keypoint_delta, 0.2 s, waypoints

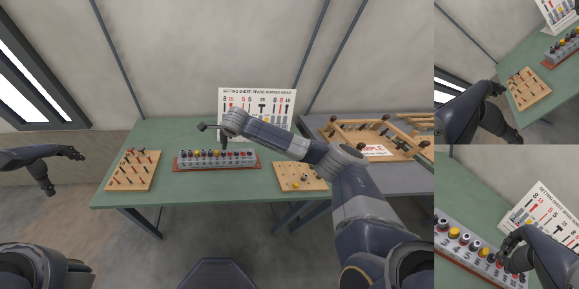R 33 467 459, 0 100 0, -5 0 100, 9, tips 15 35 124, 24 59 125, 5 59 125, -10 43 56, -22 42 51. L -438 361 233, 0 100 0, 0 0 -100, 96, tips 15 12 123, 21 -106 124, 4 -106 125, -13 -107 122, -28 -104 102. Base. Head 0 46. Camera 615, 0 72 70, 100 0 0

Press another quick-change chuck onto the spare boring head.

R499507500499499510500499491t500512496i499494498m500495498r500500500l501499502 L500500500501500500501500500 B500500500 E497502
